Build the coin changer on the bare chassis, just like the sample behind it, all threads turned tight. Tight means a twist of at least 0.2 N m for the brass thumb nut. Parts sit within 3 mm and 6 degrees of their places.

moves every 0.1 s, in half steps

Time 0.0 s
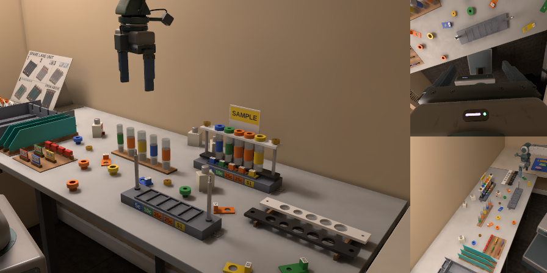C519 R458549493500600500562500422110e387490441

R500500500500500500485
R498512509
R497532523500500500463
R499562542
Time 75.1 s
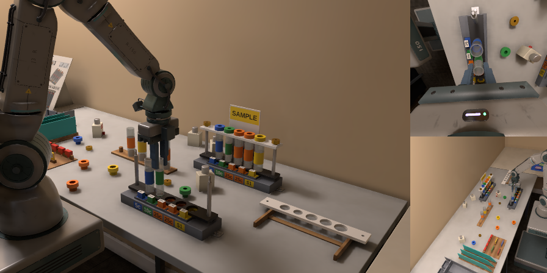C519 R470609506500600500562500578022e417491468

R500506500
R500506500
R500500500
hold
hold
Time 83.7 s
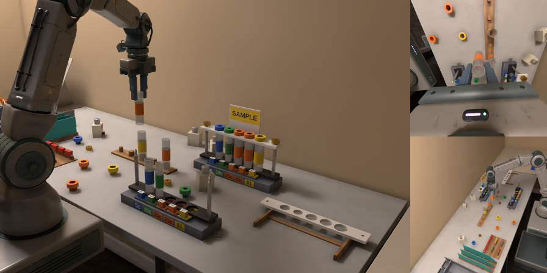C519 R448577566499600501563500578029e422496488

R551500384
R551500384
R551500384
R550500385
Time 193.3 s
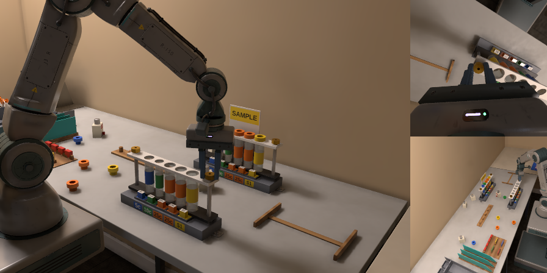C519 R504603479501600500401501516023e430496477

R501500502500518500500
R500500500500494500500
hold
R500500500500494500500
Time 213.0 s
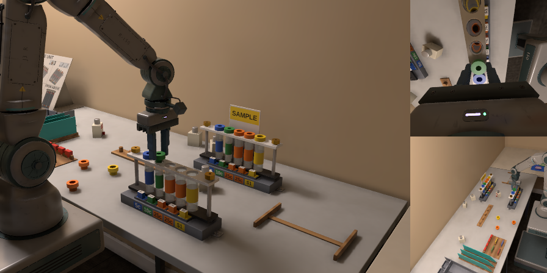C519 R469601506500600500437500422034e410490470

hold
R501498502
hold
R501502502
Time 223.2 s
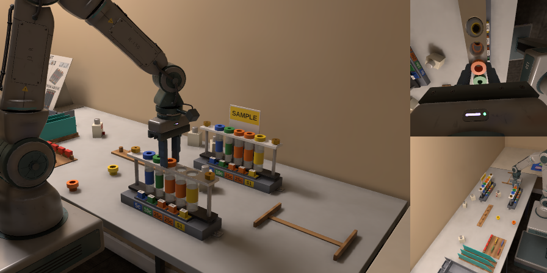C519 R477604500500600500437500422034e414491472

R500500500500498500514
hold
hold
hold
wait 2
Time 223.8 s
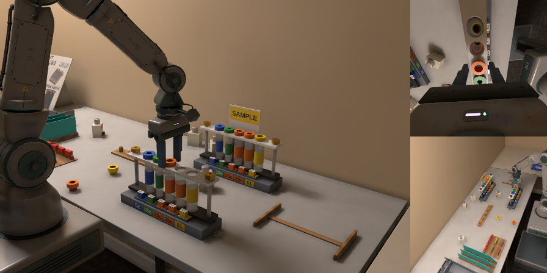C519 R477604500500600500438500422048e414491472

R495476507
R485454517500500500503
R460454546
R438468576500500500504
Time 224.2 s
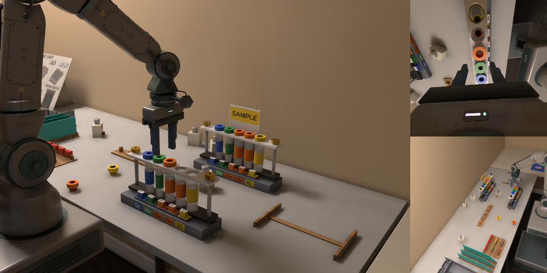C519 R471596507500600500438500422053e410490469

R426476591
R423478590
R422480589
R423488590
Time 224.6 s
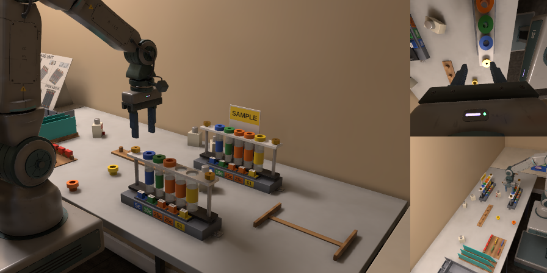C519 R455591527500600500438500422053e405490468

R427512588
R428538584
R435560576
R441574571
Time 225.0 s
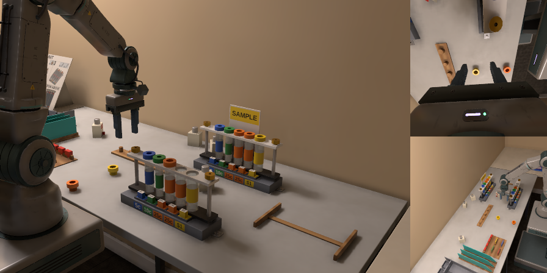C519 R441599542500600499438500422053e407491478

R445584566
R447588562
R447588562
R452586558
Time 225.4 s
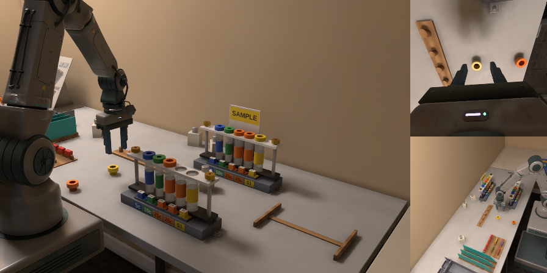C519 R428620558500600499438499422053e410497497

R462574545
R475556530
R489530511
R497510502
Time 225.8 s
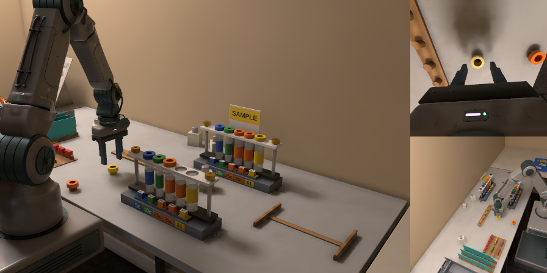C519 R423630564500600499438500422053e410504509

hold
hold
R503512500
R504526502
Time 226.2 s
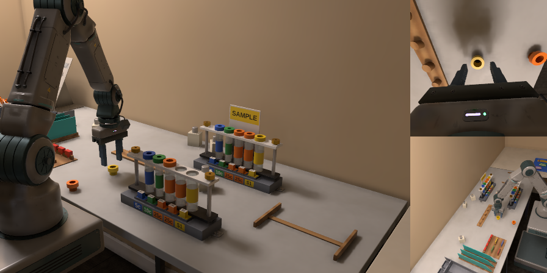C519 R423632564500600500438500422053e411504510

R502532503
R501528502
R500518500
R502510499501502502500
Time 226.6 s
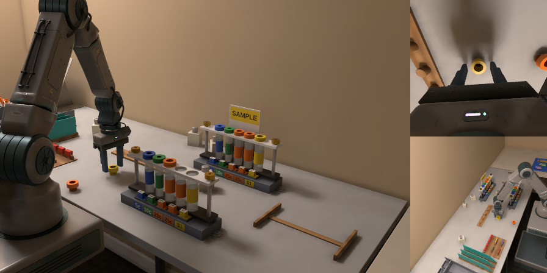C519 R424637564500600500438500422053e412507514

R500506500
R500502500500500500500
hold
R500498500500500500472
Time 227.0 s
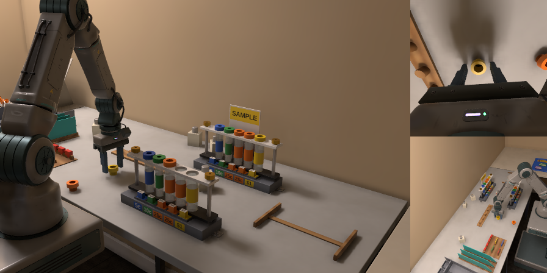C519 R424637564500600500437500422053e412507515

hold
hold
hold
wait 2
R503480495
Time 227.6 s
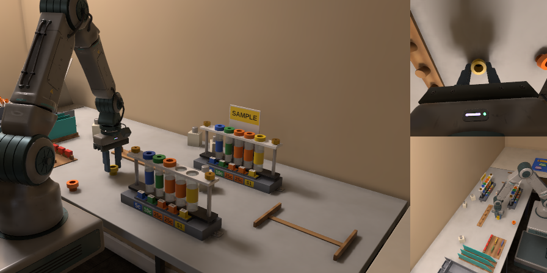C519 R424637564500600500437500422034e412507514

R510456490
R523426474
R538404460
R544392453
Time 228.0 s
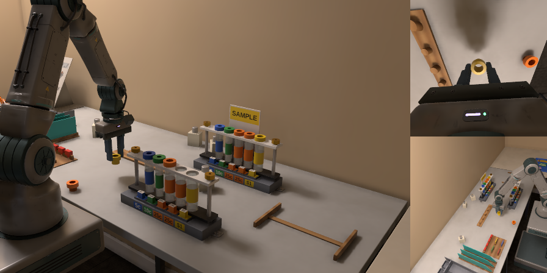C519 R428623559500600500437500422034e411500502

R546392449
R551400445499500498500
R558410437
R565426427
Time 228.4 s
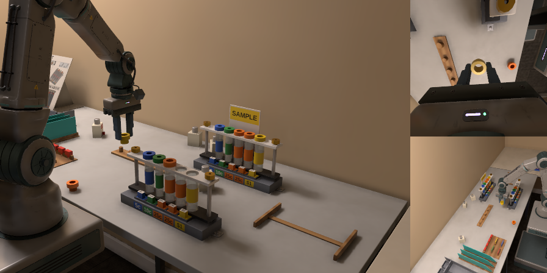C519 R439601547500600501437501422034e408492482

R574442419
R579460413
R582474410
R584486409
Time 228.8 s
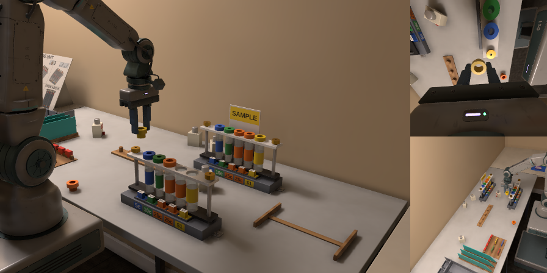C519 R456591528500600501437500422034e406490470

R585494408
R584498406
R584500406
R584502406
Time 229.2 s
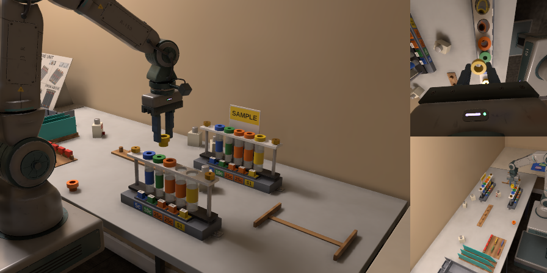C519 R474590508500600501437500422034e409490468

R584504409
R577520414
R568538424
R541544455
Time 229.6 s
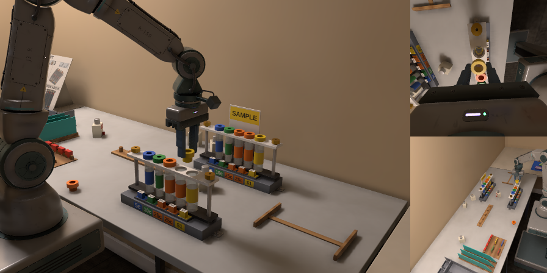C519 R491594490500600501437500422034e418492471

R515538483
R500522500
hold
hold
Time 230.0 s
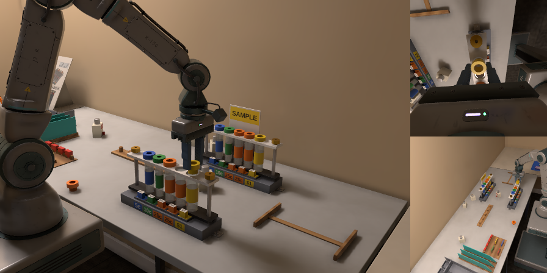C519 R493600488500600500437500422034e421493473

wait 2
R500500500
R497504500
R497508500
R498508501
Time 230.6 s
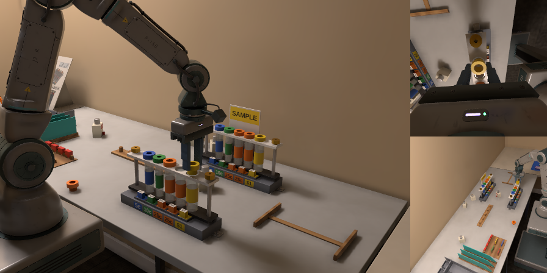C519 R493601488500600500437500422034e421493473

R500506500
R500506500
R499506498
R500508500
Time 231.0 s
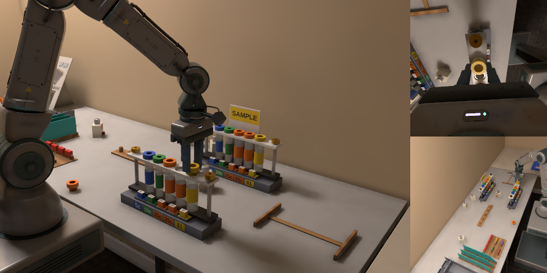C519 R493602488500600500437500422034e422493474

R500508500
R500508500
R500506500
R502504499
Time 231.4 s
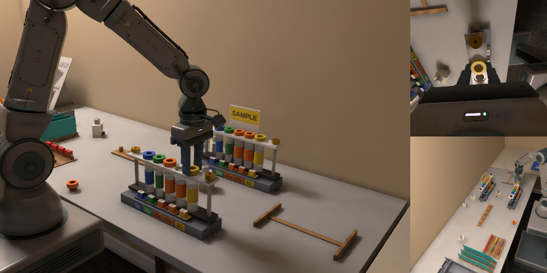C519 R493604488500600500437500422034e423493474

hold
hold
R500500500
R500500500500500500513
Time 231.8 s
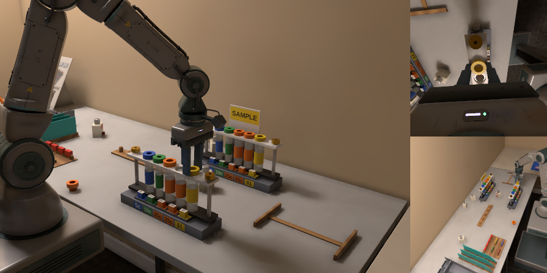C519 R493604488500600500437500422037e423493474

hold
hold
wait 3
R500480500
R500462500
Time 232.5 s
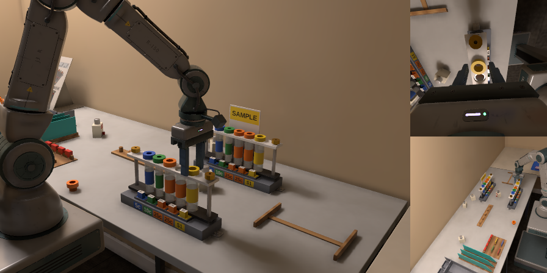C519 R493602488500600500437500422047e422493474

R499454498
R500458500
R501472502
hold
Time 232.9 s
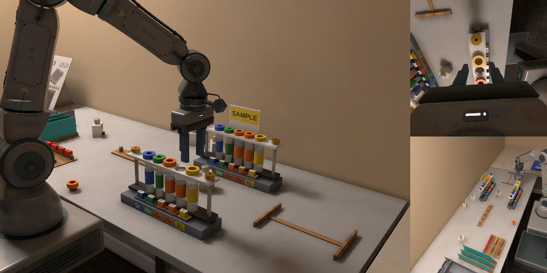C519 R493594488500600500437500422047e418492471

hold
hold
B495500499
B483500496
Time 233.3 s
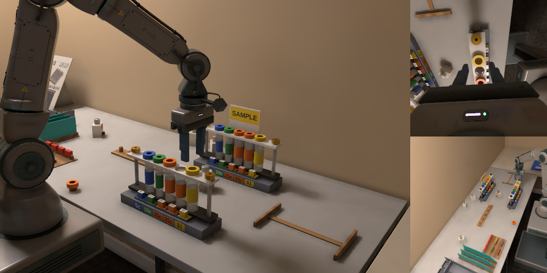C519 R493594487500600500437500422047e418492471

B468500492
B459500489
B459501489
B471500492
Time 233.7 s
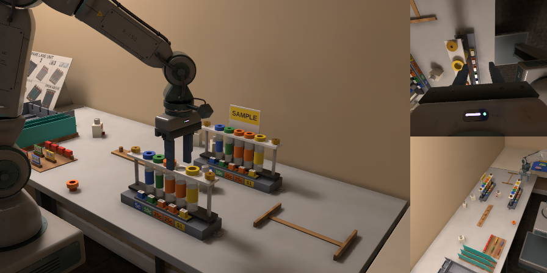C519 R484594472500600500435500424047e409492458

B488500497
hold
hold
hold
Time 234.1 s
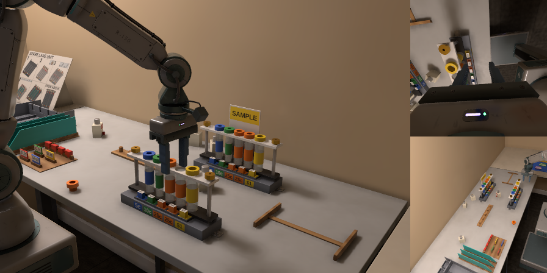C519 R482594470500600500435500424047e407492455

hold
hold
hold
hold
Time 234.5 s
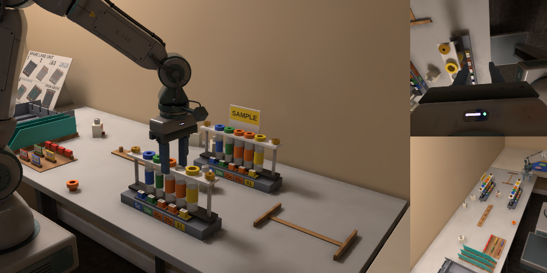C519 R482594470500600500435500424047e407492455

R482502513
R463506528500500500504
R439518546
R422530560
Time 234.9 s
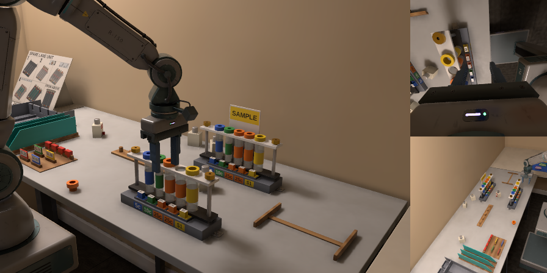C519 R475596475500600500435500424051e403491454

R413534567500498500500
R411532569
R410530567
R410528567500500500503
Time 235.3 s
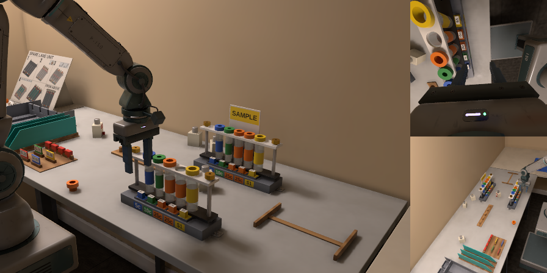C519 R456603490500600500436500424051e397490453

R410526567
R410526570501498502500
R410526570
R411528569
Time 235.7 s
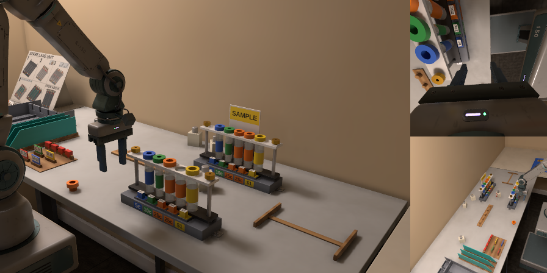C519 R438608503500600500436500423054e395490456

R410530567
R412532566
R414538566501498502500
R416542568
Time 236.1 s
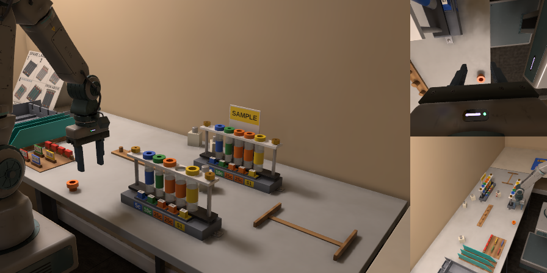C519 R417616519500600500437500423054e395492465

R416548565
R422552560
R439550546
R460542530
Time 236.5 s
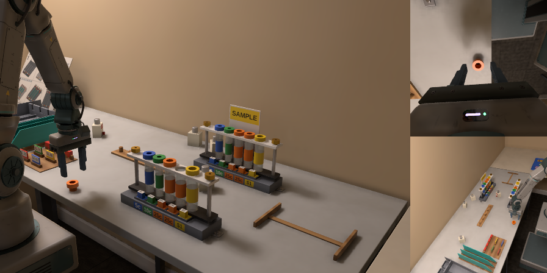C519 R400627531500600500437500422054e394496481

R483522514
R495506504
hold
hold
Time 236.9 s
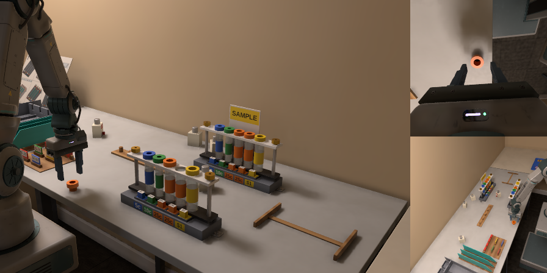C519 R398630533500600500437500422054e393498485

hold
R502500499
hold
R503500500
hold
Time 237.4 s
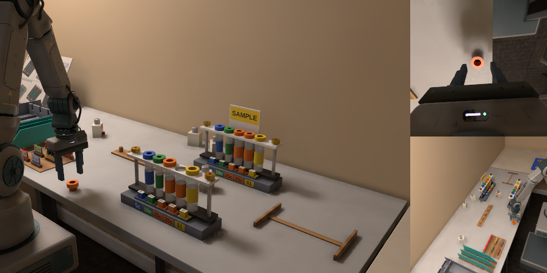C519 R398630533500600500437500422054e394498485

R502500499
hold
hold
R501514502
R503526503
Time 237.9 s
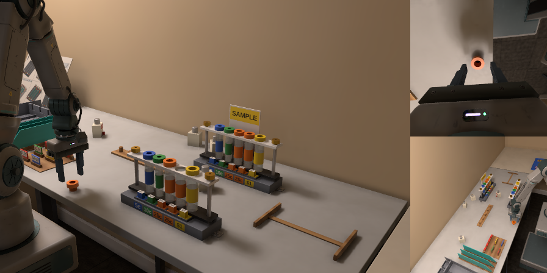C519 R399632533500600500437500422054e394498486

R503532503
R503528500
R502520499
R499512498
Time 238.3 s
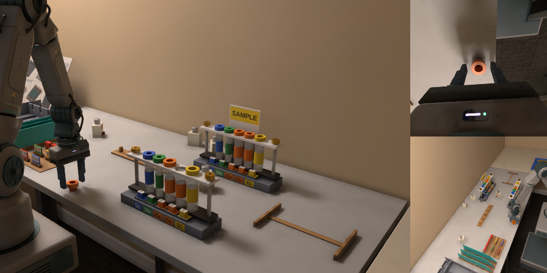C519 R399637534500600500437500422054e395501491

hold
hold
R501500502500500500470
hold
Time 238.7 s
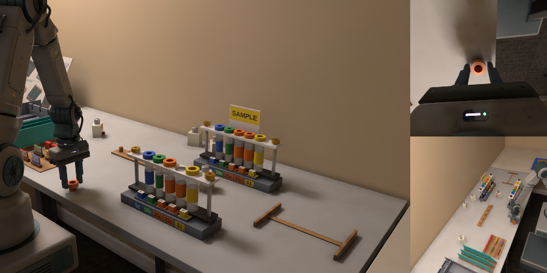C519 R399637534500600500437500422034e395502492

R500500500
hold
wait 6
R502480499
R509458495
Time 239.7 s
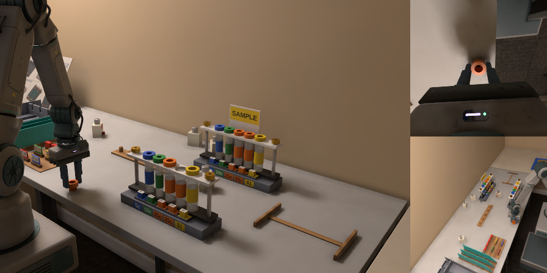C519 R399636534500600500437500422034e394501490

R528428487
R544406481
R553396476
R555398475
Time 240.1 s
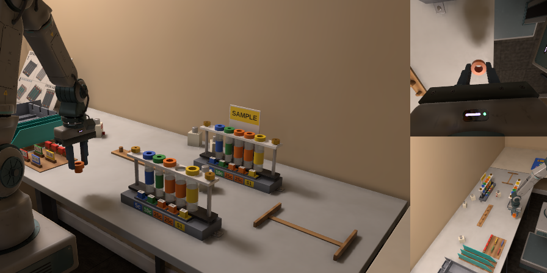C519 R407617530500600501437500422034e394493472

R561404473
R570412468
R581424463
R590438459
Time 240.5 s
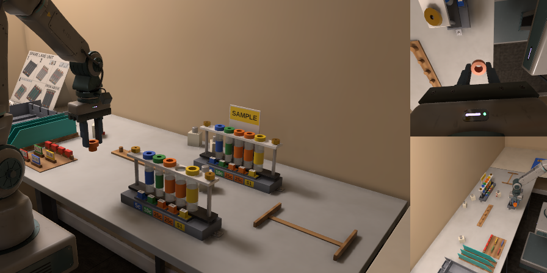C519 R422598523499600501437500422034e392490457

R598456455
R604470453
R607484453
R608494452
